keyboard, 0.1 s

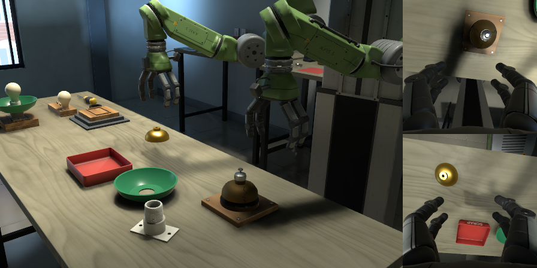R -134 311 1206, 1 100 1, 72 0 -69, 95, tips 18 -56 147, 18 54 147, -18 54 147, -18 -54 147. L 167 308 851, 2 100 0, -70 1 72, 92, tips 18 56 147, 18 -52 147, -18 -52 147, -18 52 147. Base. Camera 480, 0 33 94, 100 0 0

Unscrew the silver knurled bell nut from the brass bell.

R> a9 f3 s20 x15 thumb 0 3 1 index 0 -14 0 middle 0 -14 0 ring 0 14 0 L> a15 f8 s3 x15 thumb 0 -4 0 index 0 3 0 middle 0 3 0 ring 0 -3 0
